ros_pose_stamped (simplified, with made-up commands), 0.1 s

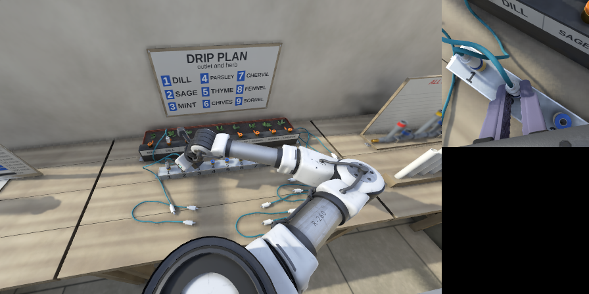R 666 71 62, 39 39 -83, 71 -71 0, 12. Base. Head -9 46. Camera 250 -12 574, 68 -11 -72, -15 -99 0
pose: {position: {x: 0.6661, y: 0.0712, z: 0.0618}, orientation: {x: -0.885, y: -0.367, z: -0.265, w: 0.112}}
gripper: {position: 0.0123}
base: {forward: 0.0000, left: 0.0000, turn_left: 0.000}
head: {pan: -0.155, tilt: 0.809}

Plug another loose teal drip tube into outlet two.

pose: {position: {x: 0.6651, y: 0.0713, z: 0.0638}, orientation: {x: -0.885, y: -0.367, z: -0.265, w: 0.112}}
gripper: {position: 0.0303}
base: {forward: 0.0000, left: -0.0002, turn_left: 0.000}
